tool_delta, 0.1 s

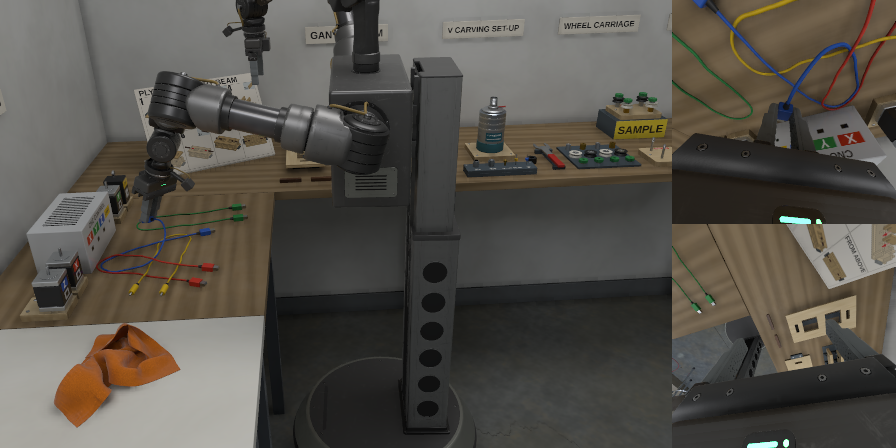R -254 464 1925, 0 100 0, 2 0 100, 110. L -503 703 1447, -34 94 3, -45 -14 -88, 18. Base. Camera 1628, -1 45 89, 100 3 0

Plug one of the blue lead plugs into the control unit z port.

R500500500 L481510508492488465482 B500500500
